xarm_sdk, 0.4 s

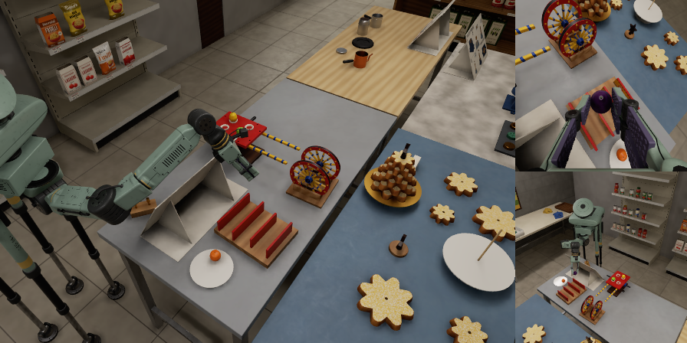R 910 137 273, 55 11 -83, 46 -87 18, 33. Base. Camera 1090 -729 1140, -12 70 -70, 99 17 0
arm.set_servo_cartesian([909.9, 137.4, 273.0, 167.5, -31.6, 34.4])
arm.set_gripper_position(233)
base.move(0.0, 0.0, 0.0)

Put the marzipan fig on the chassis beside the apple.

arm.set_servo_cartesian([905.7, 238.2, 284.6, 169.7, -33.2, 38.1])
arm.set_gripper_position(224)
